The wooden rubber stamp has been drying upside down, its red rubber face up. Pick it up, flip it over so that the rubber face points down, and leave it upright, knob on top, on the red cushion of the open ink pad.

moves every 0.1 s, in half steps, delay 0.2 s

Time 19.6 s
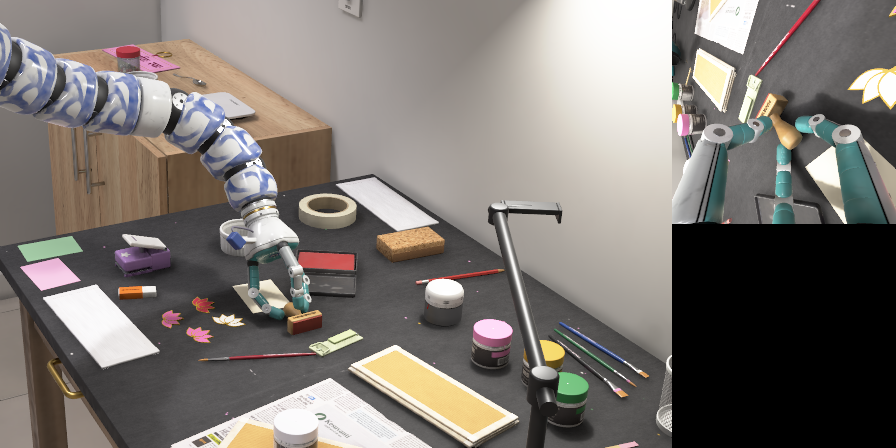C524 R495717651537571440462570560029t500478646i519511646m480511647e410640675

Rt500503498i494497497m506497497
Rt500506497i489495495m511494495
Rt500508496i487493493m513493493
Rm513495494
Rt500504498i488496494
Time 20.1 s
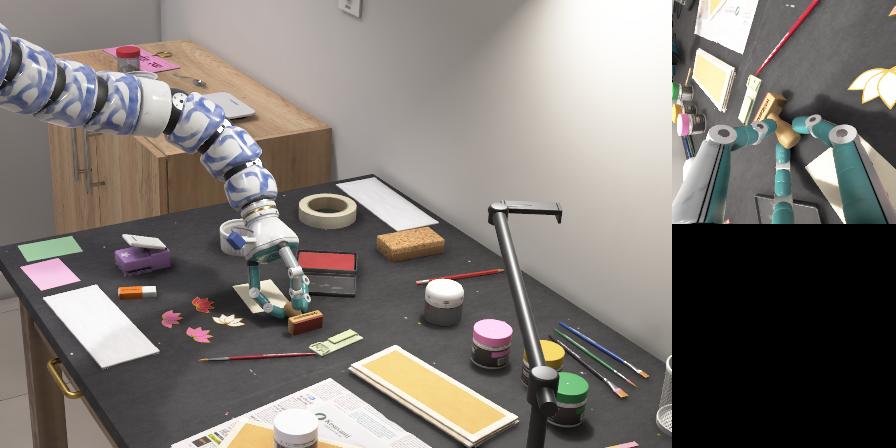C524 R495717651537571440462570560021t500484644i517508646m482508646e410640675

hold
hold
R498484499
R500468500
R500444503501500498500
R499426507508502499500e479468522
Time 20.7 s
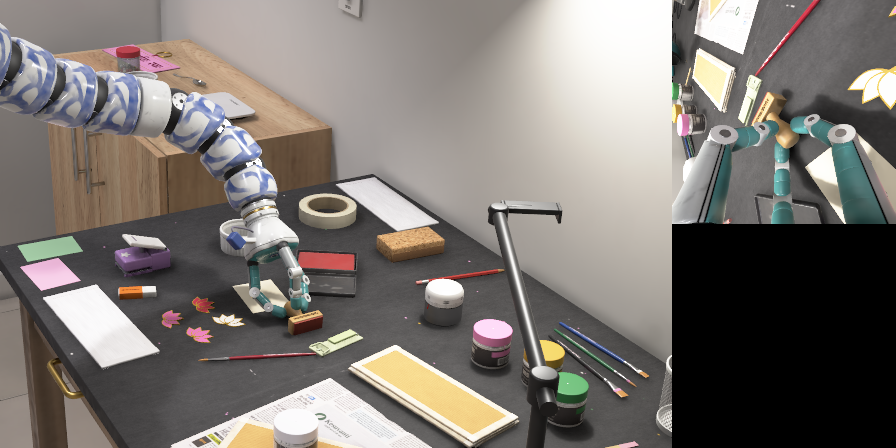C524 R495716651537571440462570560020t500485644i517507645m482507645e409639676

R500414516524504499500e478450523
R502406520544508500500i488497495
R510408532561512501500
R519416544577516504500
R522436562585520507500i487497495e550416474
